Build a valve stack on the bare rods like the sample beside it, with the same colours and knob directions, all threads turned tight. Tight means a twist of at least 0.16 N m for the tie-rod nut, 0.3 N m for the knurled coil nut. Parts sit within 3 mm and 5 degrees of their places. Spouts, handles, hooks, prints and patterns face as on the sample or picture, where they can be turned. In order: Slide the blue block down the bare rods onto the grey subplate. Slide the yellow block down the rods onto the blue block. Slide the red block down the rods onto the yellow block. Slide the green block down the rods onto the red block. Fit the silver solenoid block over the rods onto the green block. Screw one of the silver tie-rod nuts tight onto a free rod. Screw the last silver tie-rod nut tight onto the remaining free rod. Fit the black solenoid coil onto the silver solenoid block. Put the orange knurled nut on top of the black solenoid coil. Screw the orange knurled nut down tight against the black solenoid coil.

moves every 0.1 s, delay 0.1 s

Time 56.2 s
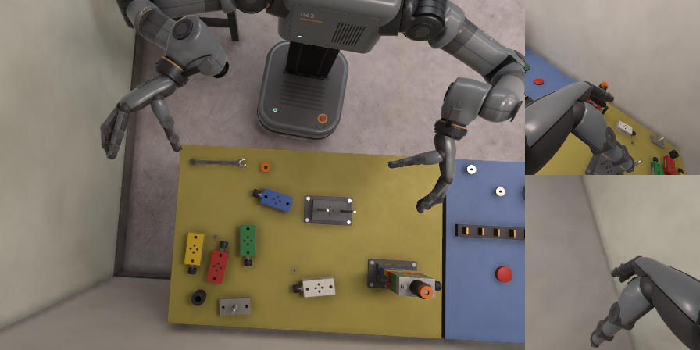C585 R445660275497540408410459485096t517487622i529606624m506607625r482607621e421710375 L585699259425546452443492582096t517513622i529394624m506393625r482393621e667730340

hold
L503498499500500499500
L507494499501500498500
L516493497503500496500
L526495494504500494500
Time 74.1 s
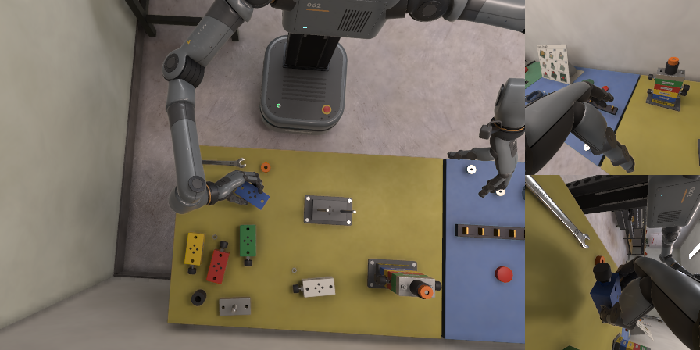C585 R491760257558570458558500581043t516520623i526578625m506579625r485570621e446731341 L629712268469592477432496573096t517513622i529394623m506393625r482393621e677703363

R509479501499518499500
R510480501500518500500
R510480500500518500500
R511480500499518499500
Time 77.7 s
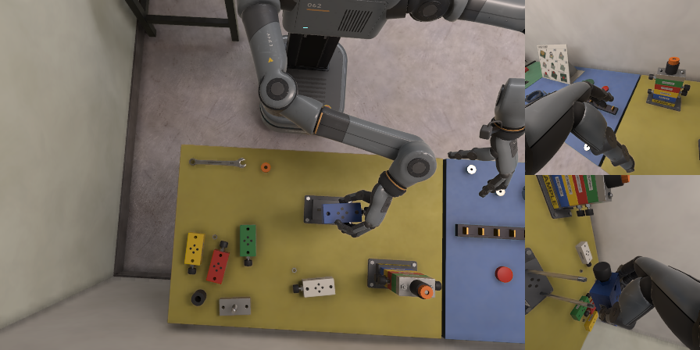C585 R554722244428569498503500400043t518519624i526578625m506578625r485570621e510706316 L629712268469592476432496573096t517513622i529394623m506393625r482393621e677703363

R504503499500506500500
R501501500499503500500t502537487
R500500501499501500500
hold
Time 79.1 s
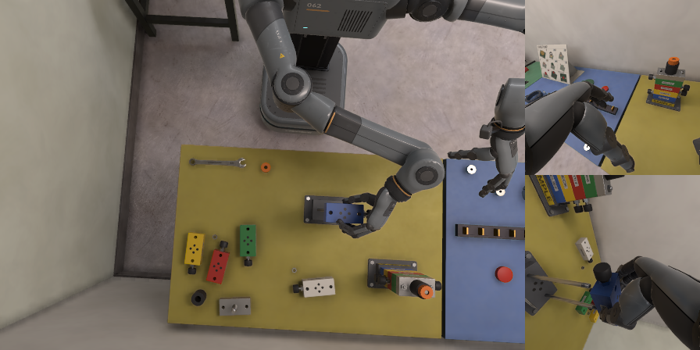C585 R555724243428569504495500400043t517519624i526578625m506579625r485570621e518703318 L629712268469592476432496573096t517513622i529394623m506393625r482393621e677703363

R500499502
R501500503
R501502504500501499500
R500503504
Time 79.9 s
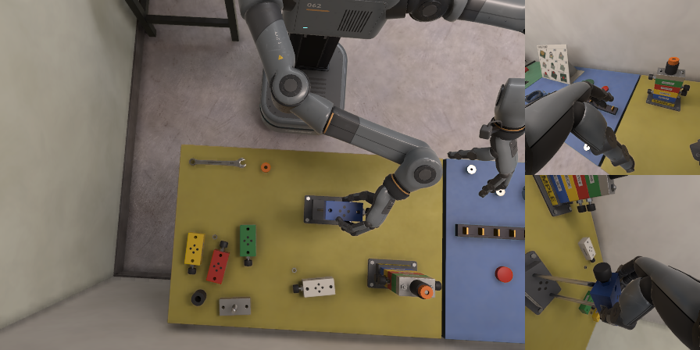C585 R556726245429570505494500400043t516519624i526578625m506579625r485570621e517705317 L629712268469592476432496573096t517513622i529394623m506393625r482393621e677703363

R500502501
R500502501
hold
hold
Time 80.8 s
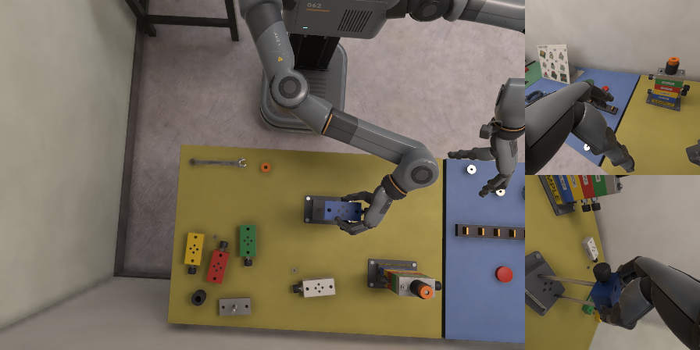C585 R556731245429570505494500400043t516519624i526578625m506579625r485570621e517707317 L629712268469592476432496573096t517513622i529394623m506393625r482393621e677703363

R501526501
R501530501
R500532501
R500533501
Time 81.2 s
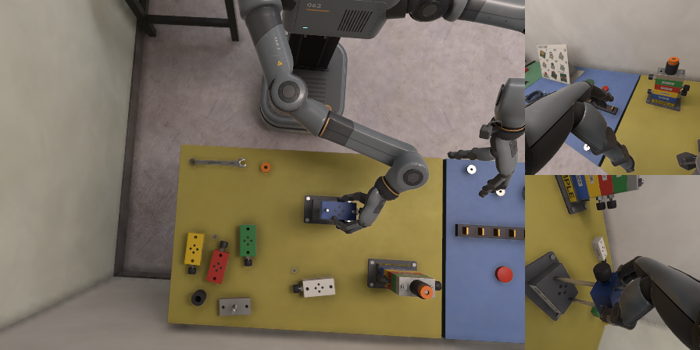C585 R556744245429570505494500400043t516519624i526578625m506579625r485570621e517713318 L629712268469592476432496573096t517513622i529394623m506393625r482393621e677703363

R500533501
R500532501e502512503
R501529501e503509503
R501524501e503505502
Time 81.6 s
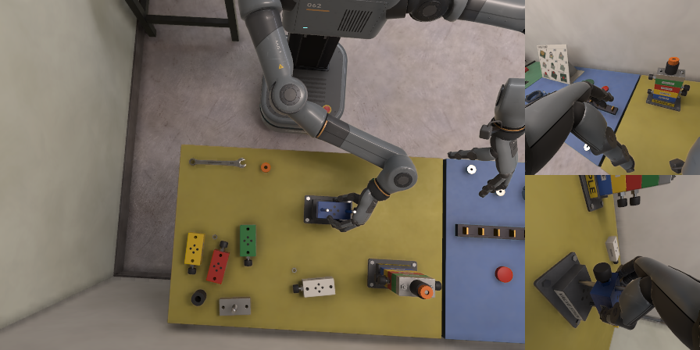C585 R556759245429570505493500400043t516519624i526578625m506579625r485570621e517720319 L629712268469592476432496573096t517513622i529394623m506393625r482393621e677703363

R500517501e501503501
R500511501t503528492i499481496m500488497
R500506501t501510498i500493499m500496499e501497499
R500503501t500499500i500501500m500501500e501495498
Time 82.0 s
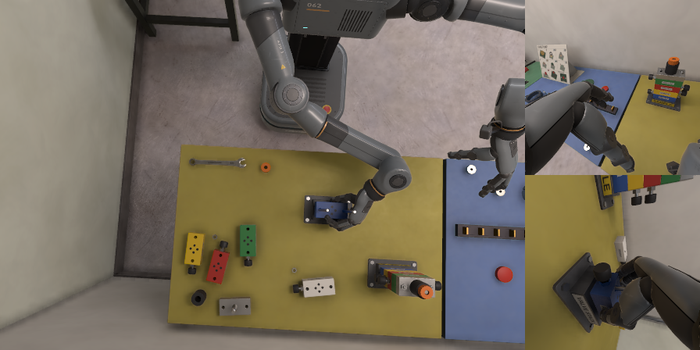C585 R556767245429570505493500400043t516519624i526578625m506579625r485570621e518723320 L629712268469592476432496573096t517513622i529394623m506393625r482393621e677703363

Rt500499500i500501500m500501500r500502500
Rt500499500i500502500m500502500r500503500
Rt500499500i500502500m500502500r500504500
Rt500494500i500505500m500505500r499507500
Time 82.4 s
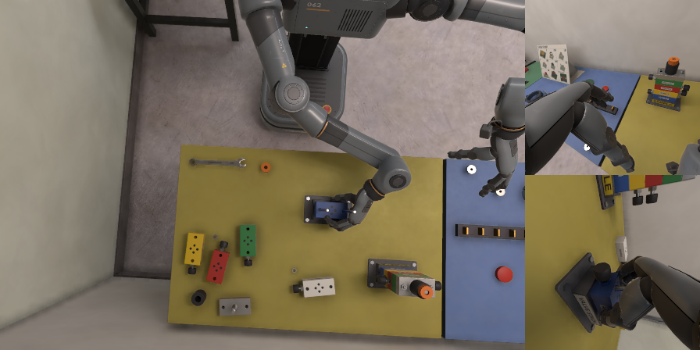C585 R556767245429570505493500400048t516517624i527581625m506581625r485572621e518721320 L629712268469592476432496573096t517513622i529394623m506393625r482393621e677703363

Rt500490500i501508500m500508500r499512500
Rt500492500i500505500m500505500
R500499500t500496500i500501500m500500499
R500493500i500497500m500497500
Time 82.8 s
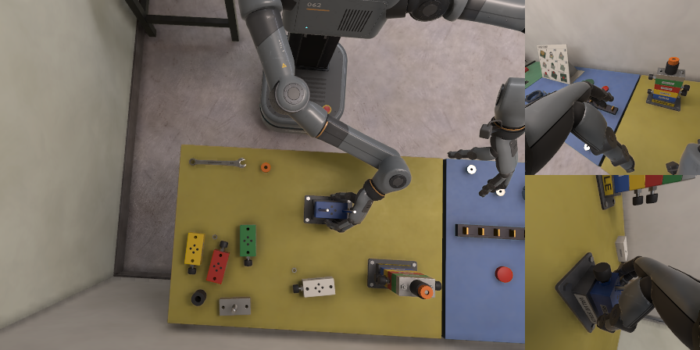C585 R556767245429570505493500400064t516508624i527588625m506588625r484584621e518721320 L629712268469592476432496573096t517513622i529394623m506393625r482393621e677703363

R500485500t501501500
R499473500m500499500
R499463500
R500454500
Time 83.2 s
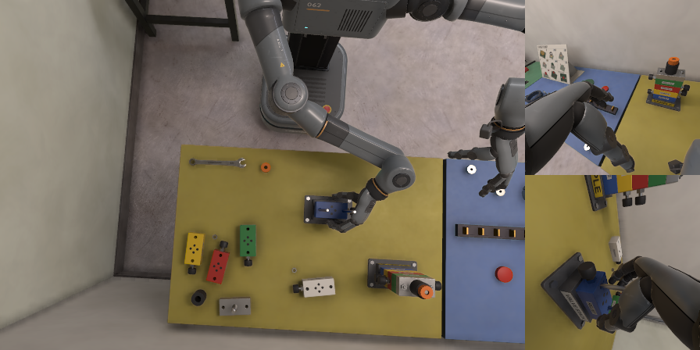C585 R556758245429570505494500400060t517508624i527585625m506585625r484585621e517719319 L629712268469592476432496573096t517513622i529394623m506393625r482393621e677703363

R500448501e497473496
R499446500
R498447500e499469498
R493450502500500499500e490461498
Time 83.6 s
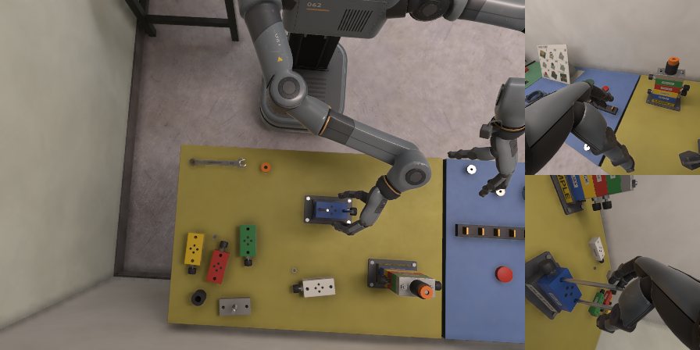C585 R556736245429570505494500400060t517508624i527585625m506585625r484585621e515708317 L629712268469592476432496573096t517513622i529394623m506393625r482393621e677703363

R485453506500500498500e477457498
R472463511500500497500e460460499
R461473515500500496500e448463502
R455481517500501495500e444464508
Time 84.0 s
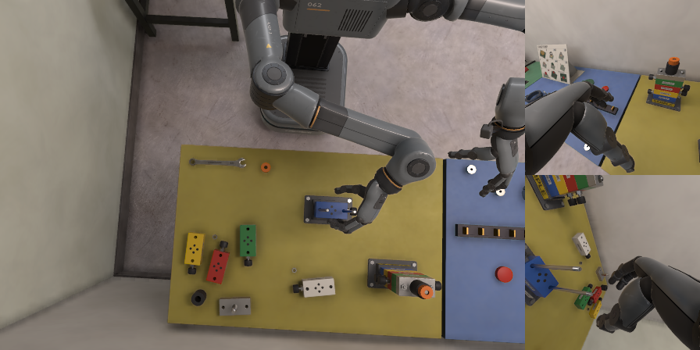C585 R547718248431573504495500400060t517509624i527585625m506585625r484585621e505691316 L629712268469592476432496573096t517513622i529394623m506393625r482393621e677703363

R453485518501501495500e446463515
R453488519501501496500e449464522
R453490519500501496500e451471525
R452492519500500495500e451485524
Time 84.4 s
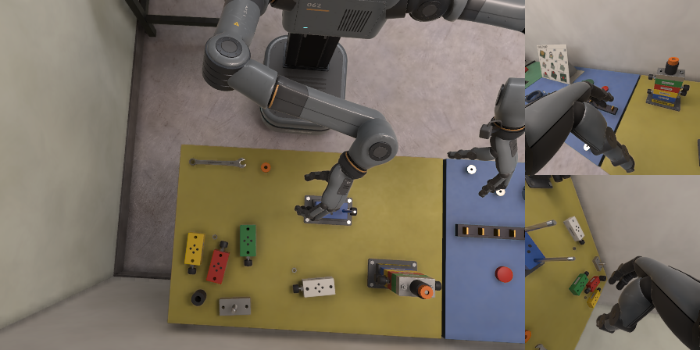C585 R527711256436577504494500400060t517509624i527585625m506585625r484585621e481675322 L629712268469592476432496573096t517513622i529394623m506393625r482393621e677703363

R452493519501500495500e451496525
R452494519501501496500e454500527
R453495519500501496500e456502530
R453496519500500496500e458503534
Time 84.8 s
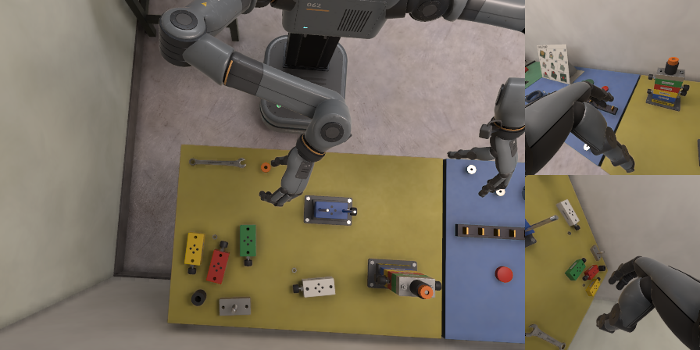C585 R506708265442581504494500400060t517509624i527585625m506585625r484585621e460671334 L629712268469592476432496573096t517513622i529394623m506393625r482393621e677703363

R453497519500500496500e462505537
R452498519501501496500e465506540
R452499519500501496500e468507543
R453500519500500496500e471510545
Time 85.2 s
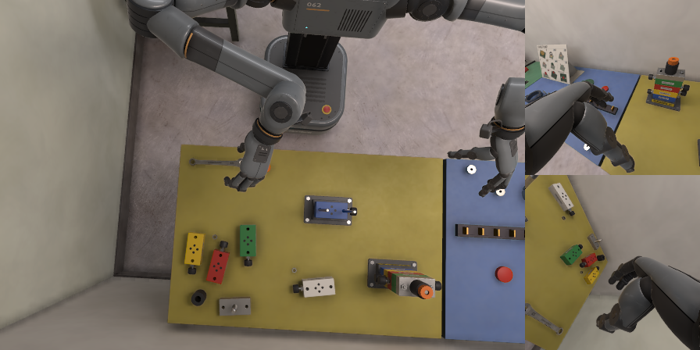C585 R485707273447585503494500400060t517509624i527585625m506585625r484585621e442673350 L629712268469592476432496573096t517513622i529394623m506393625r482393621e677703363

R454502518500500496500
R459505516500500496500
R466507513500500497500
R478507509500501498500
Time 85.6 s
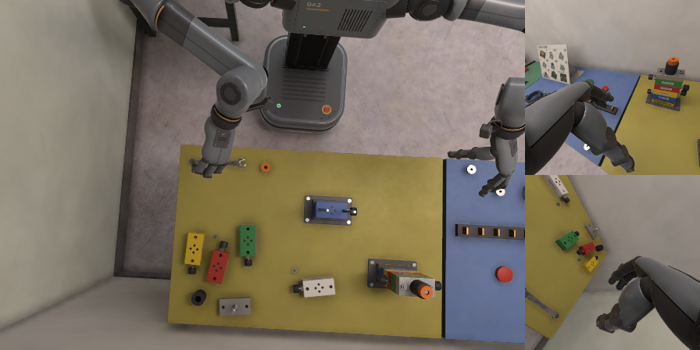C585 R466709281453588502494500400060t517509624i527585625m506585625r484585621e431677370 L629712269469592476432496573096t517513622i529394623m506393625r482393621e677703363

R489507505
R496505502
hold
hold
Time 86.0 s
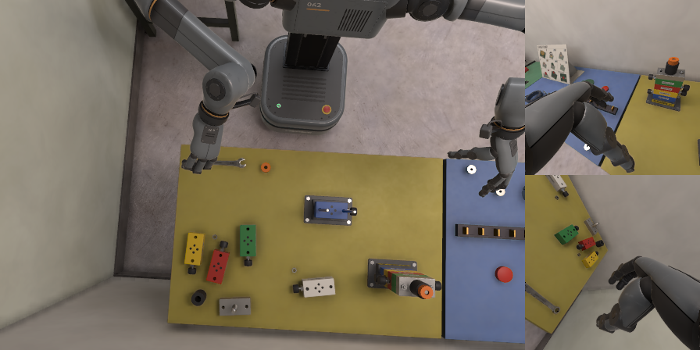C585 R462712283454589503494500400060t517509624i527585625m506585625r484585621e429679377 L629712268469592476432496573096t517513622i529394623m506393625r482393621e677703363

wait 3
R501500499
hold
R500500499500500499500
hold
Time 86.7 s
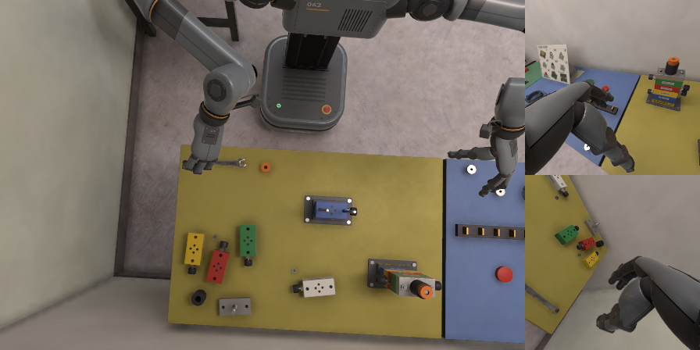C585 R462712283454589503494500400060t517509624i527585625m506585625r484585621e429679377 L629712268469592476432496573096t517513622i529394623m506393625r482393621e677703363

hold
B500500499
B500500491
B500500476
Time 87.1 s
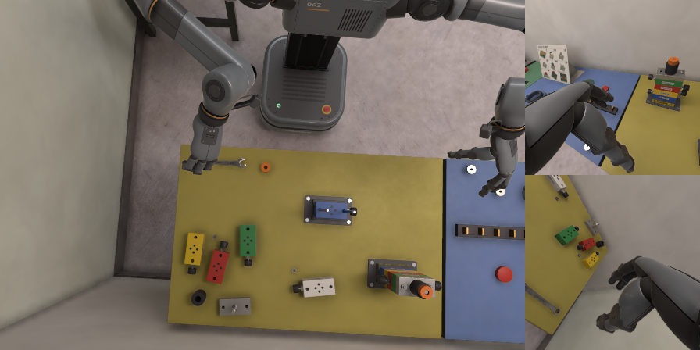C585 R462712282454589503493500400060t517509624i527585625m506585625r484585621e429679378 L629712268469592476432496573096t517513622i529394623m506393625r482393621e676703362

R499500501 L499500500 B500500457
R497501501 L497499500 B500500444
R497501501 L497499500 B500500435
L498499500 B500500433
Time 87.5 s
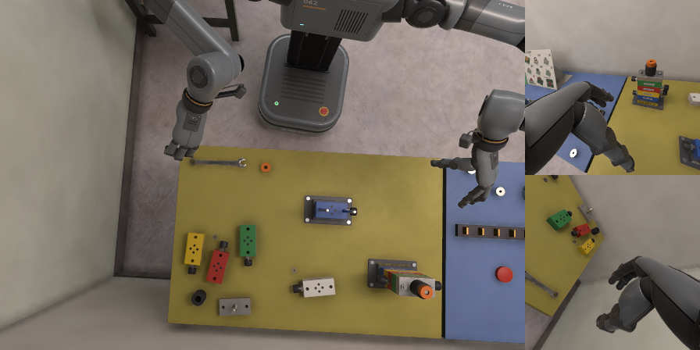C585 R449712293455589508482500402060t517509624i527585625m506585625r484585621e427679391 L613712261467592480441496580096t517513622i529394623m506393625r482393621e671703349

B499500434
B499500440
B499500449
L501500500 B499500462
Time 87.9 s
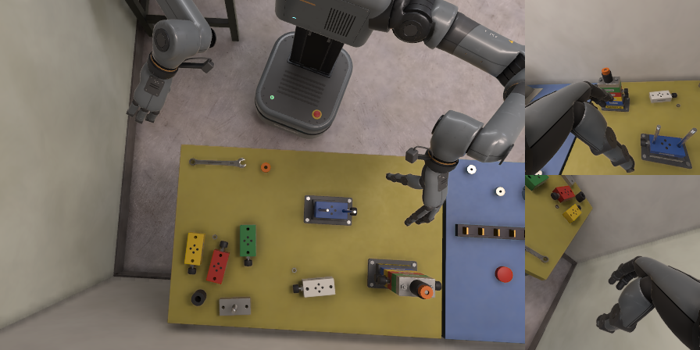C585 R428712316458589517463500407060t517509624i527585625m506585625r484585621e427679416 L583712252464592487458496590096t517513622i529394623m506393625r482393621e658703327

B499500479
R502499499 L502500500 B502500493
R502499498 L503500500 B511500498
B524500495
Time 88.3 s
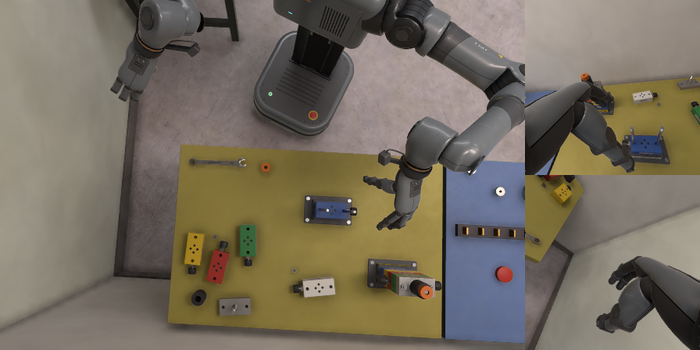C585 R422712326459589520456500410060t517509624i527585625m506585625r484585621e427679425 L570711249463592490465496594096t517513622i529394623m506393625r482393621e650703317

R498502497501500500500 B537500492
R496504496 B548500491
B556500488
B561500485
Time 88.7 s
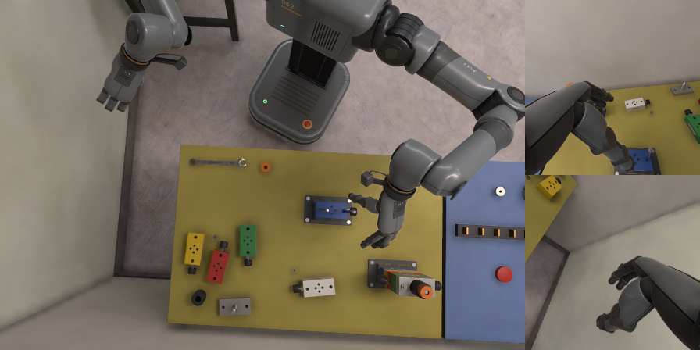C585 R410712316460589522452500412060t517509624i527585625m506585625r484585621e419679413 L556712233462592491469496595096t517513622i529394623m506393625r482393621e637703295

B561500483
B559500483
B554500483
B546500486
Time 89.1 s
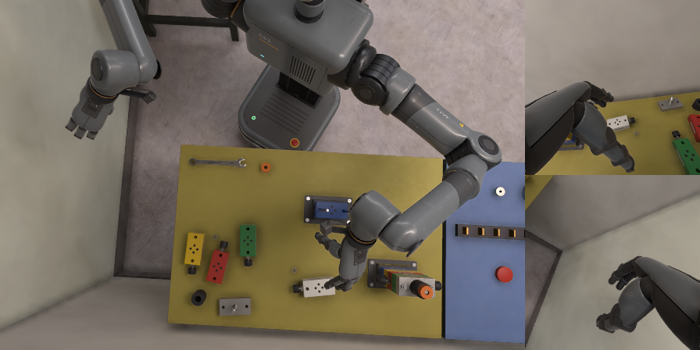C585 R395712301461589524448500414060t517509624i527585625m506585625r484585621e409679400 L537712212462592493473496596096t517513622i529394623m506393625r482393621e623703274

B534500489
L502498503499500500500 B521500493
B509500497
hold
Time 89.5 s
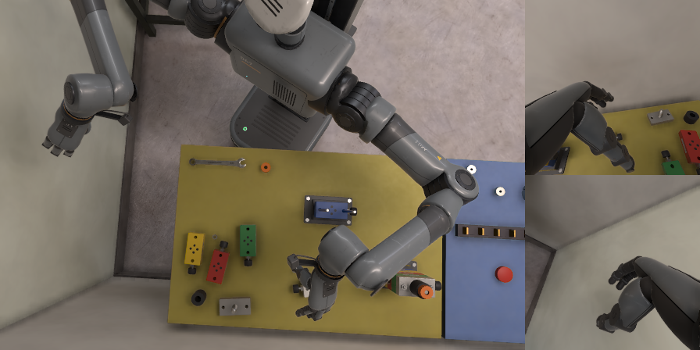C585 R383713292462589526446501416060t517509624i527585625m506585625r484585621e402679391 L522712198462592495477496597096t517513622i529394623m506393625r482393621e611703258

L502499502
hold
hold
hold
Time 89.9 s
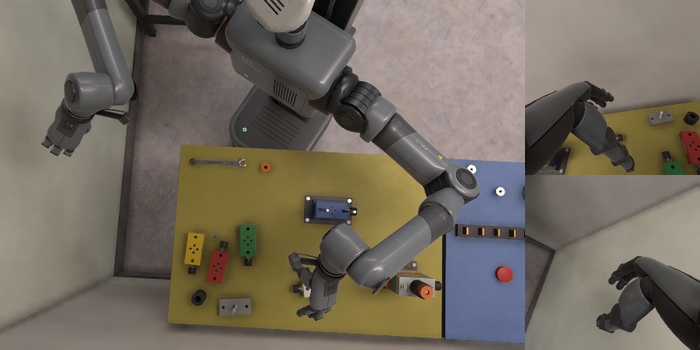C585 R384712293461589525446500416060t517509624i527585625m506585625r484585621e402679391 L523711199462592494476497597096t517513622i529394623m506393625r482393621e611703258

hold
hold
hold
hold
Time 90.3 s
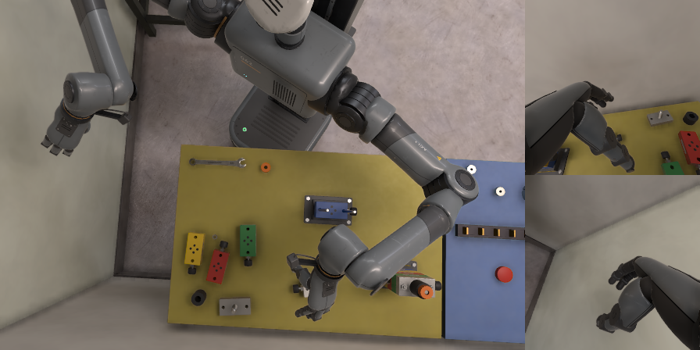C585 R384712293462589525445500416060t517509624i527585625m506585625r484585621e402679391 L522712199462592494477497597096t517513622i529394623m506393625r482393621e611703258

hold
Lr500502500
Lr502520501
Lr504551488
Lr505561459
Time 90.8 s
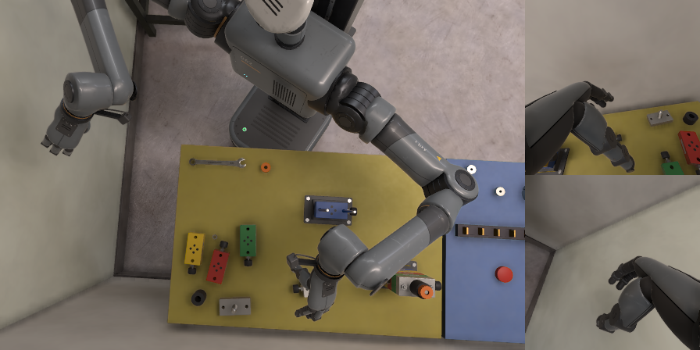C585 R384712293462589525445500416060t517509624i527585625m506585625r484585621e402679391 L522712199462592494477497597096t517513622i529394623m506393625r483407622e611703258

Lr503542450
hold
hold
Lr500500494
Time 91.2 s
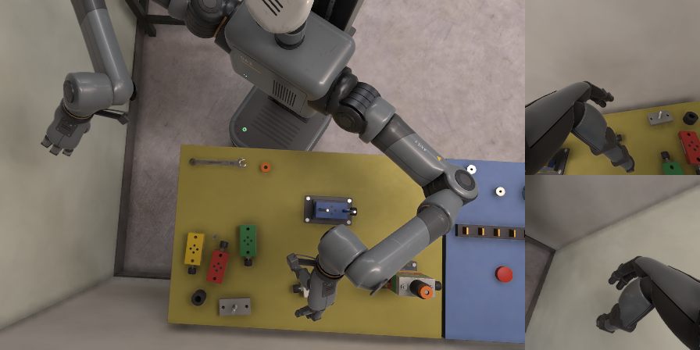C585 R384712293462589525445500416060t517509624i527585625m506585625r484585621e402679391 L522712199462592494477497597096t517513622i529394623m506393625r487461572e611703258

L499499500t500497501i500502501m500503500r500499495
L494497502500498500500t500492502i499508501m500508500
L488495504500495501500t500488502i499511501m500512500
L479498506499492501500t500490501i499512500m500512500e484494485
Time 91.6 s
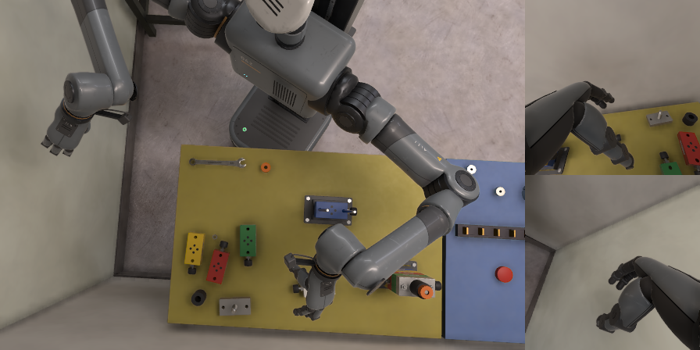C585 R384712293461589525445500416060t517509624i527585625m506585625r484585621e402679391 L521711199462592493475497597091t517508623i528400625m506399625r487460567e610702257

L470502508499489502500t500489500i499511500m500512500e472504474
L461506510499486502500t500492499i500505500m500505500e460512466
L454510513499484502500t500497500i500504500m500505500e449511464
L450514515498483502500t500499500i500501500m500501500e446501469
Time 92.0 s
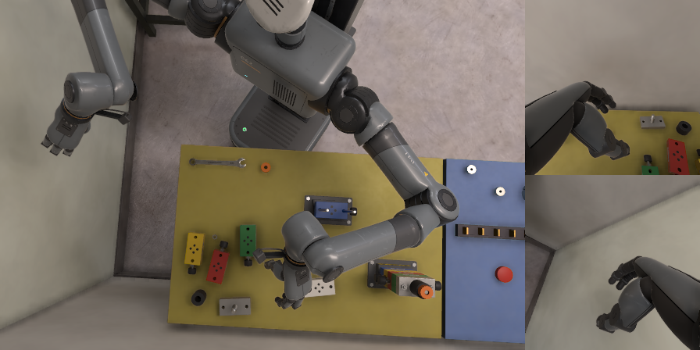C585 R384712293461589525445500416060t517509624i527585625m506585625r484585621e402679391 L507713202461591485457497590067t517494624i527412625m506411625r487460566e599702247

L451516515497483502500t500491500i500506500m500506499r500500499e444493475
L453518514497482502500t500501500i500501500m500501500r500500501e444489481
L454521513498482502500t500492500i500504500m500505500r500500499e443484487
L455524513498483502500t500503500i500498500m500499501r500500501e443478493
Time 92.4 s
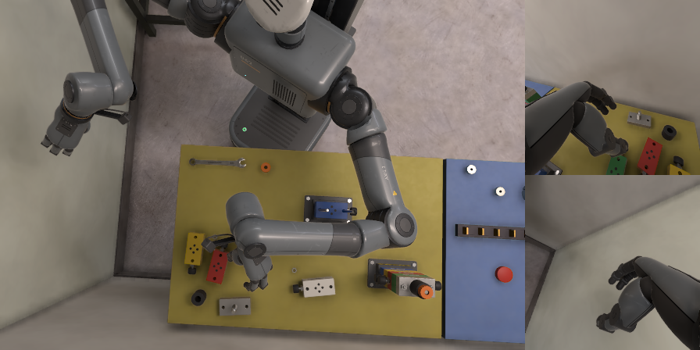C585 R384712293461589525445500416060t517509624i527585625m506585625r484585621e402679391 L486720208464589471434498575060t517492624i527415625m506415624r487460567e574701235

L457526513497483502500e443475499
L459528512497482502500e441480504
L461531511497482501500e441491508
L463534510497482501500e442500512
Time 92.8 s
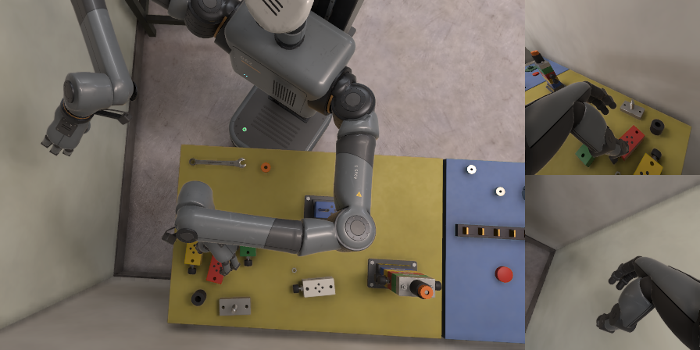C585 R384712293461589525445500416060t517509624i527585625m506585625r484585621e402679391 L467732213472587459417499555062t517493624i527414625m506414625r487460567e548691235

L465537509497482501500e445508516
L469541509497483501500e448510520
L474544508497483501500e451510524
L482541506497484501500e459511524
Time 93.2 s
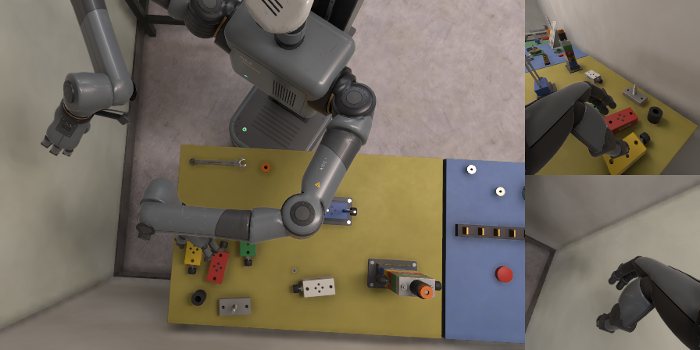C585 R384712293461589525445500416060t517509624i527585625m506585625r484585621e402679391 L452749216484584448405500530063t517493624i527414625m506414625r487460567e522694242

L488536503497487501500e468511522
L494527501498491501500e480511515
L498517500499494501500e489508509
L500509500e495504504
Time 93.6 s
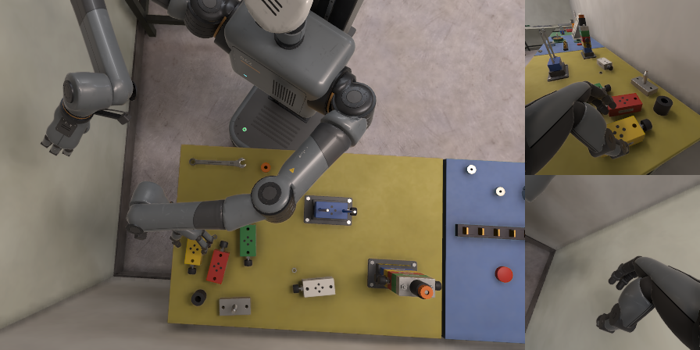C585 R383712293462589525445500416060t517509624i527585625m506585625r484585621e402679391 L448763217493582443401500512063t517493624i527414625m506414625r487460567e507699251

hold
hold
hold
L501506499
L501512499500499500500t500498500i500502500m500502500
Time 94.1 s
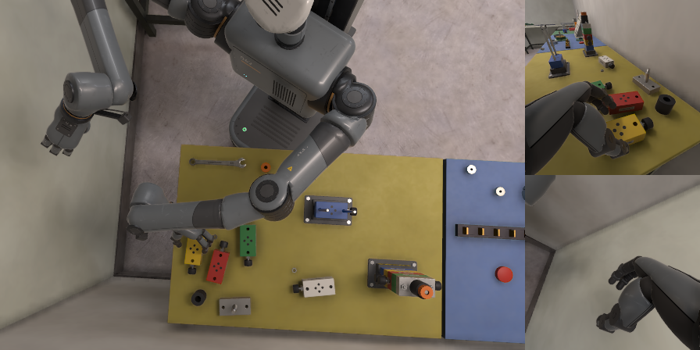C585 R384712293462589525445500416060t517509624i527585625m506585625r484585621e402679391 L448764217494582443401500511063t517493624i527414625m506414625r487460567e506700252

L501515499t500497500m500502499r500500499
L500516499t500488500i500506500m500506499r500500497
L500514499t500497500i500503500m500503500r500500499
L501511500t500493500i500504500m500505500
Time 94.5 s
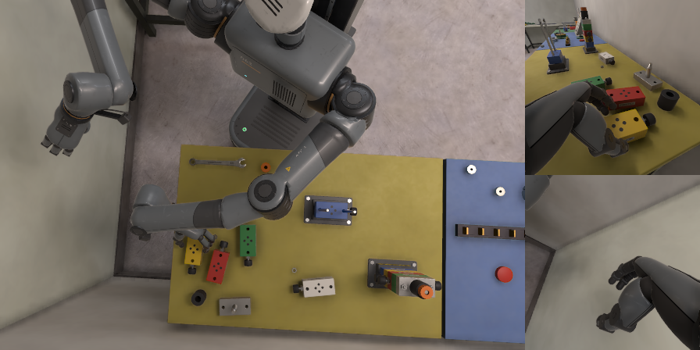C585 R384712293462589525445500416060t517509624i527585625m506585625r484585621e402679391 L448770217494582443401500510056t517489624i527417625m506417624r487460566e505703253

L501507500t500502500i500501500m500499500r500500502
L500504500i500499500m500499500r500500501
Lt500503499i500499500
hold
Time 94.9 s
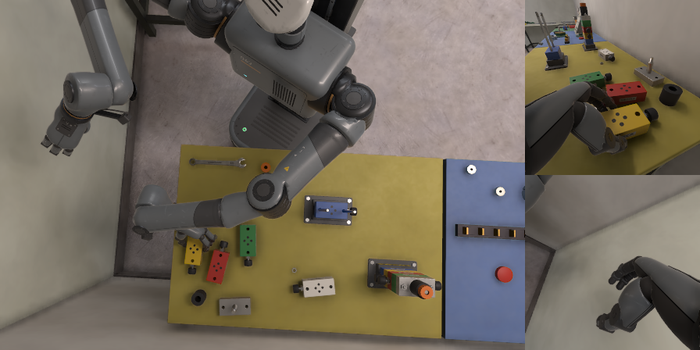C585 R384712293462589525445500416060t517509624i527585625m506585625r484585621e402679391 L448774217494582443401500510051t517487624i527419625m506419624r487460567e505705253

Lt500498500i500503500m500503500
Lt500492500i499508500m500508500
Lt500488500i499512500m500512500
Lt500493500i500502500m500502500
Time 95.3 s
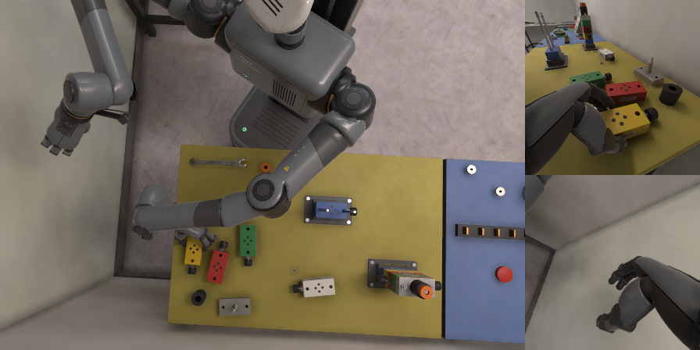C585 R384712293462589525445500416060t517509624i527585625m506585625r484585621e402679391 L448774217494582443401500510047t517485624i526421625m506422625r487460567e505706253

Lt501486498i500505499m500505498r500500499
Lt502471493i499512497m500511496r500500497
Lt504461487i499519495m500518493
Lt504462488m500518494r500500497
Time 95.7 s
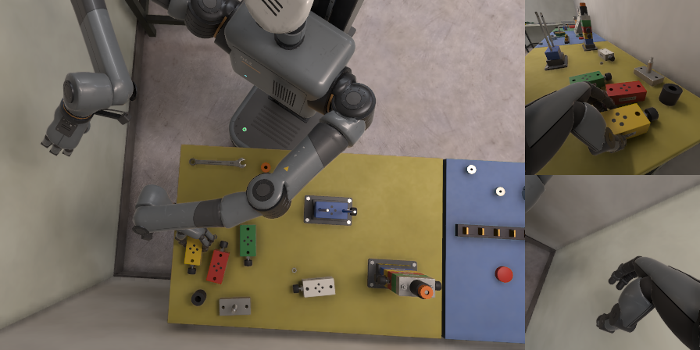C585 R383712293462589525445500416060t517509624i527585625m506585625r484585621e402679391 L448774217494582443401500510043t517483624i526423625m506423625r487460565e505705253

Lt504461487i498521495m500520493r500500497
Lm500520494
Lr500500497
L500499500
L500493500
L501485500500501500500r500499497
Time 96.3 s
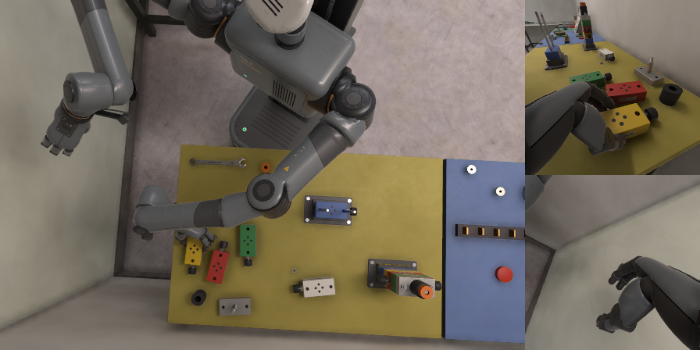C585 R384712293462589525445500416060t517509624i527585625m506585625r484585621e402679391 L448774217494582443401500510042t516482624i526424625m506423624r487459560e505705253

L502473500500504500500
L503460501500506500500e509465494
L507453502500508500500t506461487r500499499e512452496
L510450503499509500500e520452495
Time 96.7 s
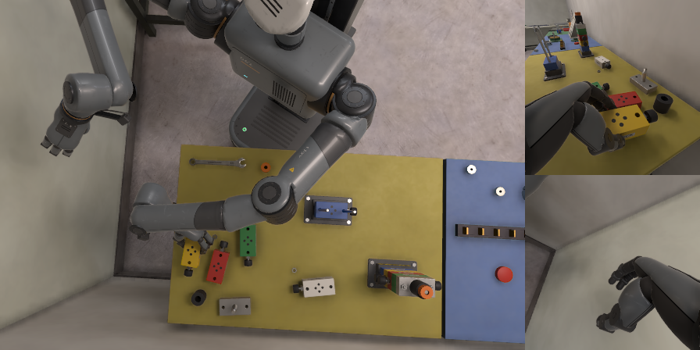C585 R383712292462589526445500416060t517509624i527585625m506585625r484585621e402679391 L449761217490582444402500517042t515482624i526424625m506423624r487458558e508697251

L514450504500510500500e525451497
L517452504500511500500e530454498
L522454504500511500500e535461496
L525455506500511500500
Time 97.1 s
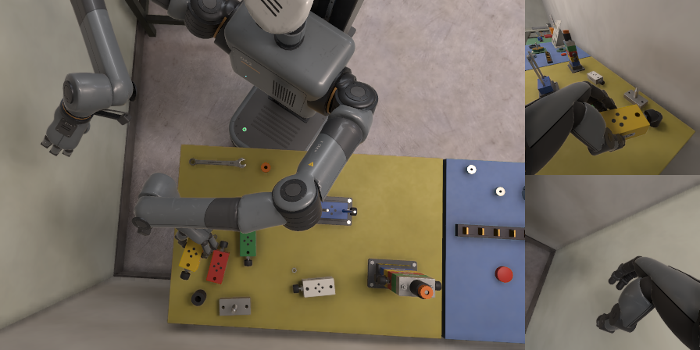C585 R383712293462589526445500416060t517509624i527585625m506585625r484585621e402679391 L455741218480582446406500534042t515482624i526424625m506423624r486458557e519676249

L528457507500511500500
L531460507500511500500
L534463508500511500500
L536465509500512500500
